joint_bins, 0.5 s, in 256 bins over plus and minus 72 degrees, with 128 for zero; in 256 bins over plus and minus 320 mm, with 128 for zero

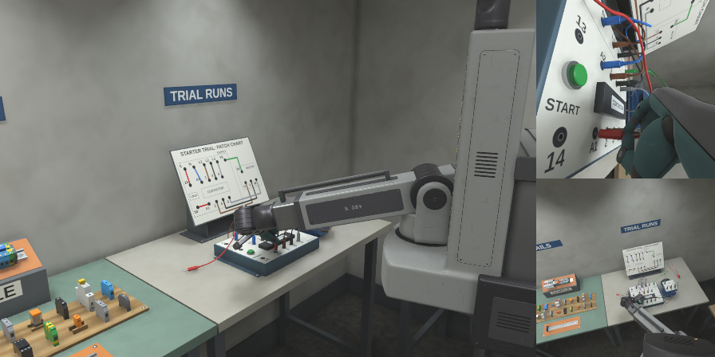R joints -12 76 49 -59 -98 59, 520 -78 82, -51 -49 -71, 55 -82 16, 0, tips 16 42 101, 20 53 103, 7 33 70, -8 29 64, -17 31 57. Torso joints 704. Base. Camera -25 1166 667, 41 -87 -26, -91 -42 -1

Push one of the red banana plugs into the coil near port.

128 126 130 128 129 130 0 129 132 125 129 125 125 128 128 128 128 128 128 128 128 128 128 128 128 128
